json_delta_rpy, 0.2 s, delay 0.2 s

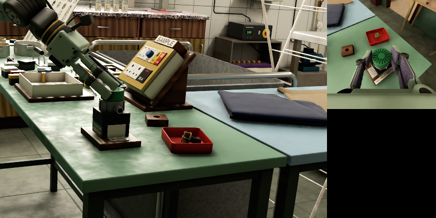R 719 -156 927, 65 -46 -60, -58 -81 0, 49. Base. Camera 317 -1175 1167, 45 86 -25, 89 -45 8

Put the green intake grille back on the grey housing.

{"arm": {"position": {"x": -0.4, "y": 0.0, "z": -2.1}, "grip": 0.34}}
